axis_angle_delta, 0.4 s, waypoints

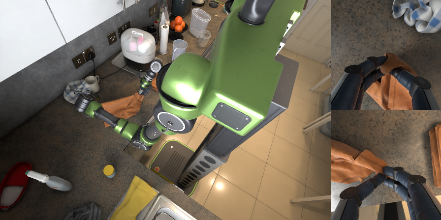R 446 -79 995, 17 1 -99, -12 -99 -3, 0, tips 0 -8 145, 12 3 146, -12 3 146. L 607 208 989, 19 0 -98, 33 -94 6, 0, tips 0 8 145, 12 -6 147, -12 -4 147. Base. Camera 3 482 1903, 23 -49 -84, -84 -54 9

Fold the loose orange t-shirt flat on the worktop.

right position: 3.7 -2.1 -3.5; rotation: -0.12 0.91 0.38 3.8; thumb: 0.0 2.8 -1.8; index: 0.0 -2.2 -1.3; middle: 0.0 -2.2 -1.3
left position: 3.7 -2.1 -3.7; rotation: 0.09 0.84 -0.53 3.1; thumb: 0.0 -2.9 -1.8; index: 0.0 2.4 -1.3; middle: 0.0 2.3 -1.3
base: 0.0 0.0 0.0
